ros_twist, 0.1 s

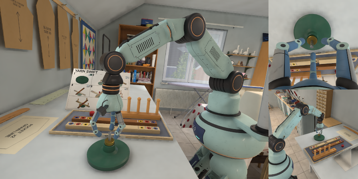R 529 300 946, 0 2 -100, 86 -51 -1, 53, tips 0 -35 147, 30 17 146, -30 17 147. Base. Camera 422 728 1212, 6 -97 -22, -99 -8 8

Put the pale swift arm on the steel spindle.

twist: {linear: {x: -0.007, y: -0.031, z: 0.024}, angular: {x: 0.49, y: -0.40, z: -0.18}}
gripper: {position: 0.053}
thumb: {thumb_x: 0.000, thumb_y: 0.000, thumb_z: 0.000}
index: {index_x: 0.000, index_y: 0.000, index_z: 0.000}
middle: {middle_x: 0.000, middle_y: 0.000, middle_z: 0.000}
cmd_vel: {linear: {x: 0.000, y: 0.000}, angular: {z: 0.00}}
